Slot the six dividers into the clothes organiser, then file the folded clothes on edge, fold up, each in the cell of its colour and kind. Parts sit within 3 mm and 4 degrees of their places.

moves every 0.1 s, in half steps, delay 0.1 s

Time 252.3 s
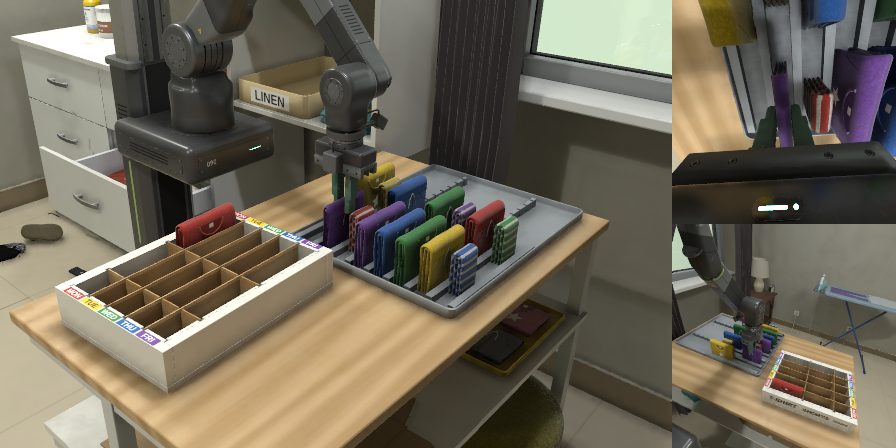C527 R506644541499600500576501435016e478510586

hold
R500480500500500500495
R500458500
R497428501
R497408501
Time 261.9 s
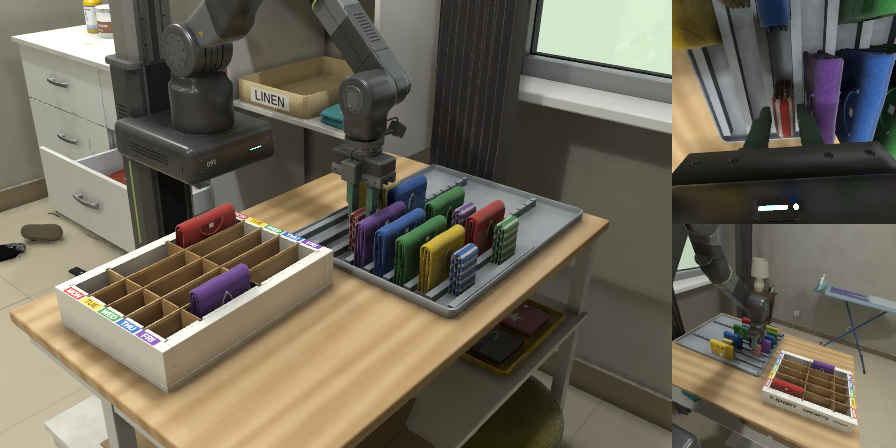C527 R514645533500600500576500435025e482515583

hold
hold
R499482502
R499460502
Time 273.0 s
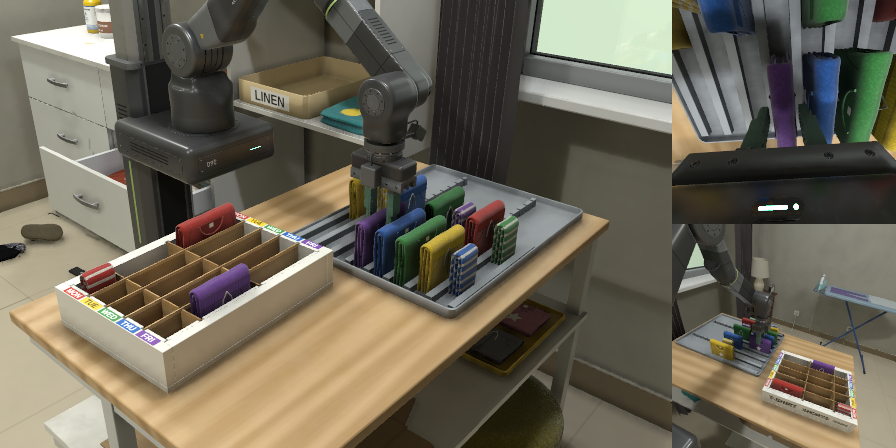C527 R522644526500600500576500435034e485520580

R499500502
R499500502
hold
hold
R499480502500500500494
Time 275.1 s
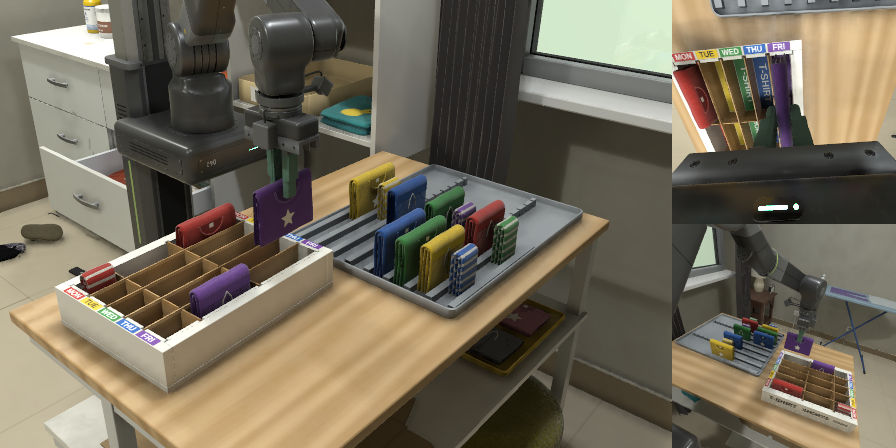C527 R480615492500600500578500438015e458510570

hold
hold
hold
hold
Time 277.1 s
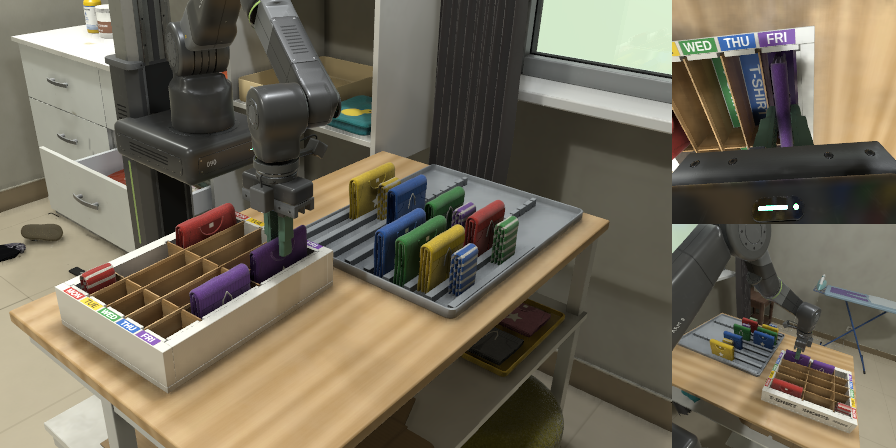C527 R479640491500600500578500438015e462521560

hold
hold
hold
hold
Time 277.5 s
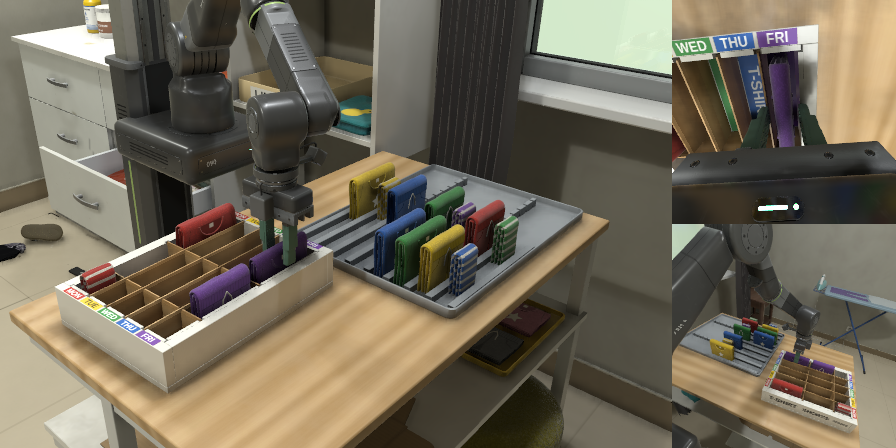C527 R479643491500600500578500438034e462523559

hold
R499480502
R505458504
R524442515
R549438528
R572452540
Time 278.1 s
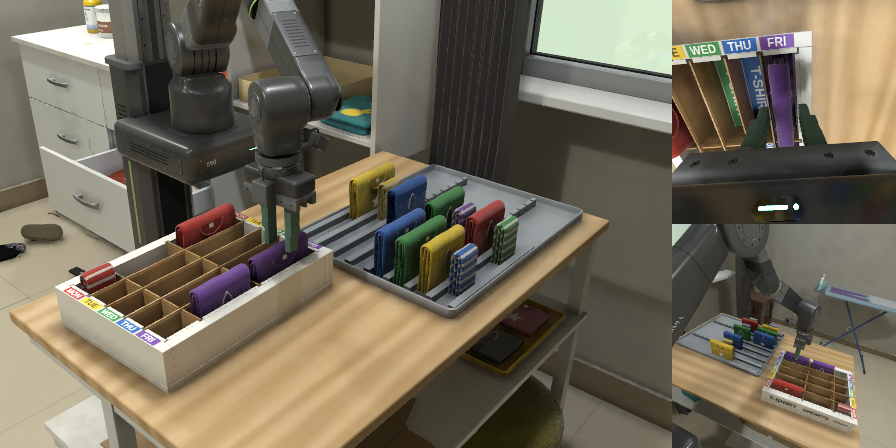C527 R481635492500600500578500438034e462519563

R589472547500502500500
R595486552500504500500
R595494552
R593498551500502500500
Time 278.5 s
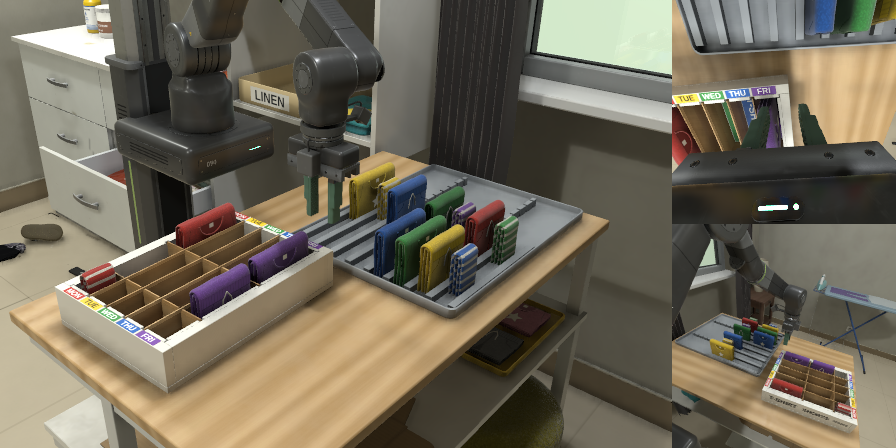C527 R499628502500600500577500437034e469515571

R593500551500504500500
R593500551
R588500549
R567504537
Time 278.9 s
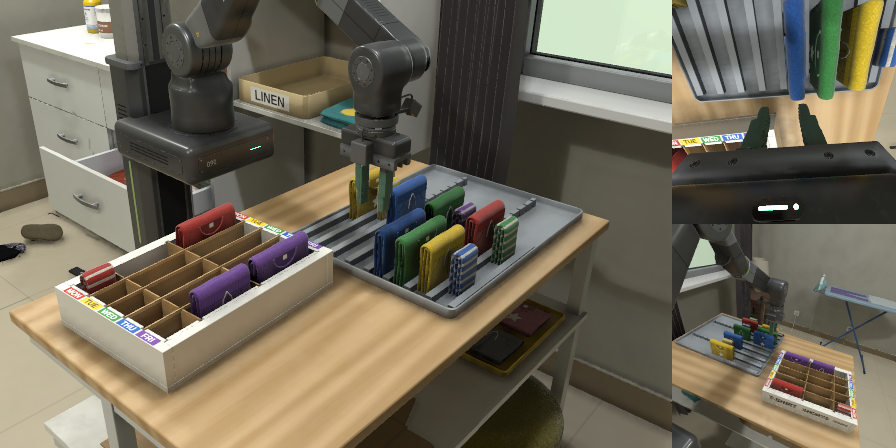C527 R520628513499600500576500435034e480517578

R544506525501502498500
R520502513
R507498505
hold
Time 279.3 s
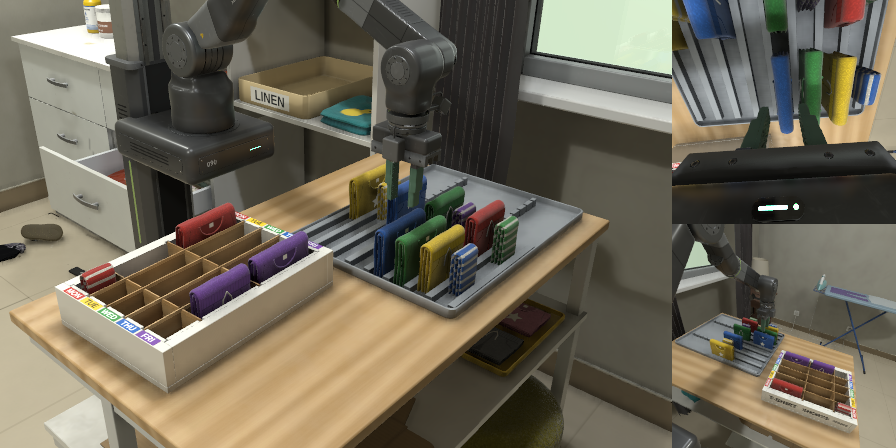C527 R531629519500600500575500434034e485519581

hold
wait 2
R496498498
hold
hold
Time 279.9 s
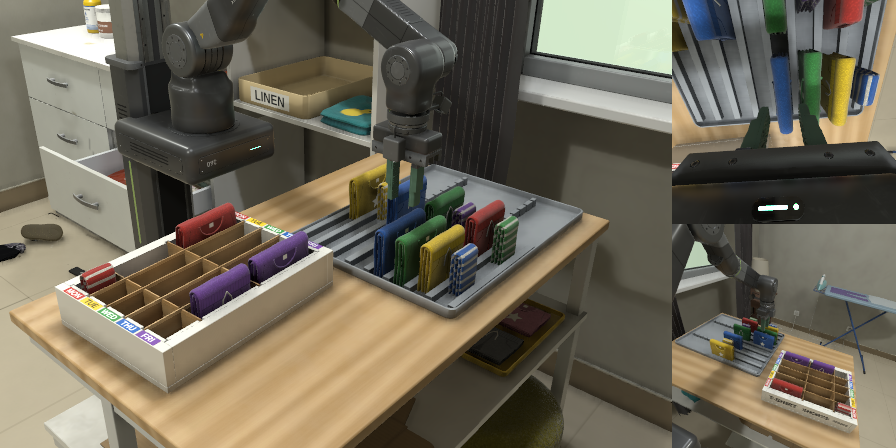C527 R531629519500600500575500434034e485519581

hold
R498516504
R498536504
R498554504
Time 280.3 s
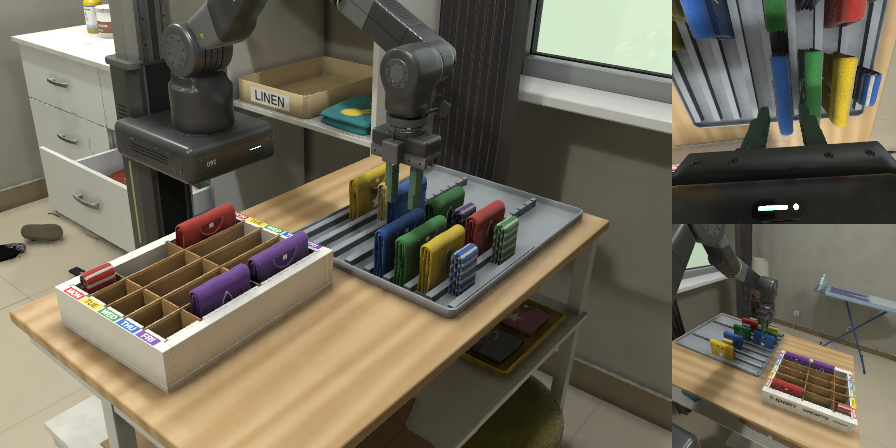C527 R531632519500600500575500434034e485519580

R498560504
R499550502
R497532501
R497514501
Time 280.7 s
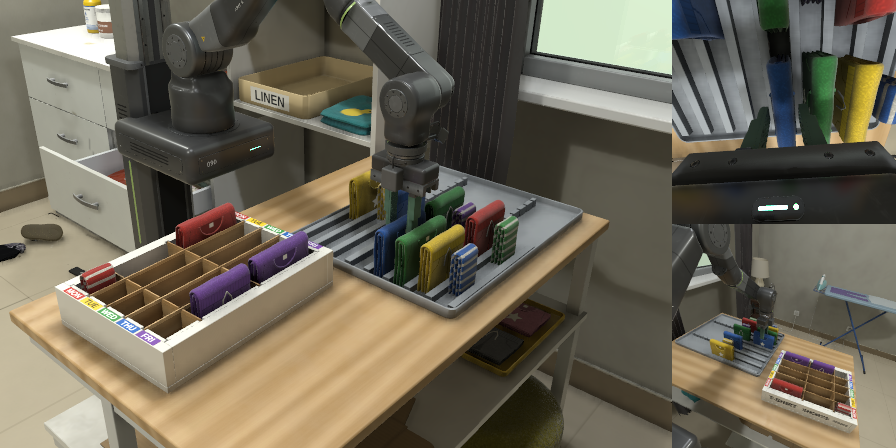C527 R531643519500600500575500434034e489525577

hold
hold
R499498502500500500478
hold
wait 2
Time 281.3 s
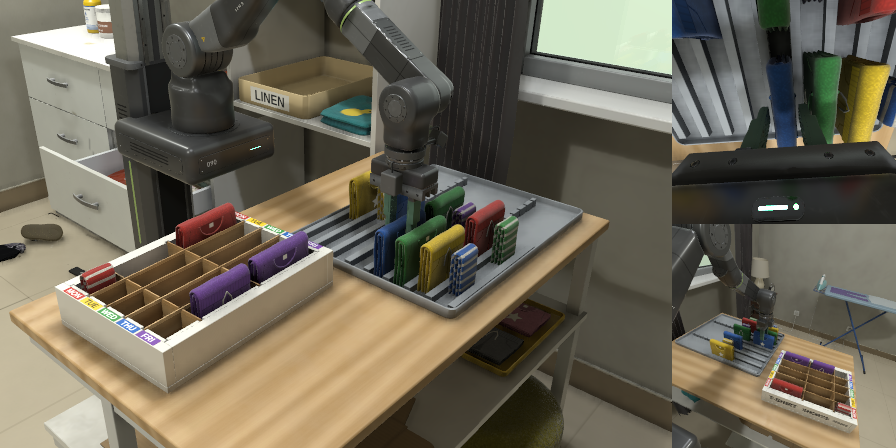C527 R531644519500600500575500434034e489526577

hold
hold
hold
hold
R500480500500500500494
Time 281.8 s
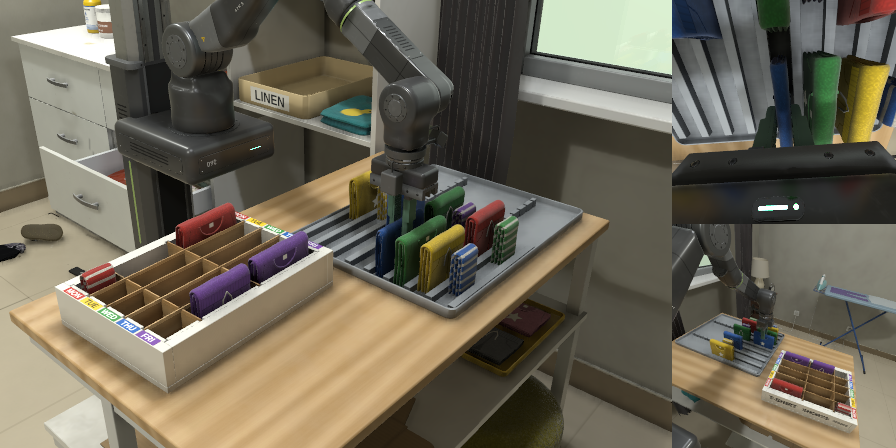C527 R531644519500600500575500434016e489526577

R500458500
R499428502
R496406500
R488398497
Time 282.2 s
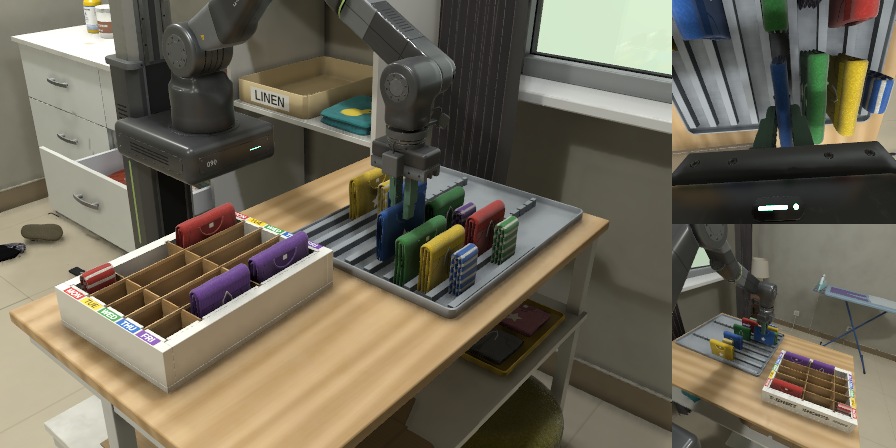C527 R531633519500600500575500434015e487522579

R475404493500498500500
R446428483
R418454473
R402474469500498500500
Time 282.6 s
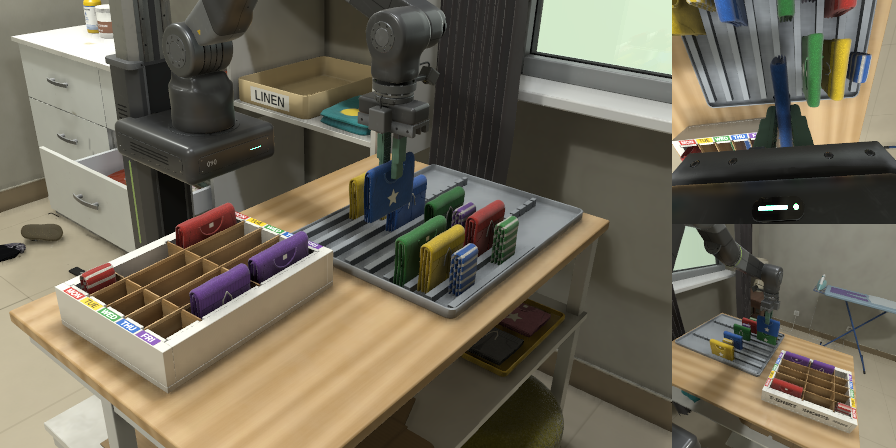C527 R522615516500600500576500435015e478512583

R399484467
R399492467499498502500
R399498467499498502500
R399500467500498500500
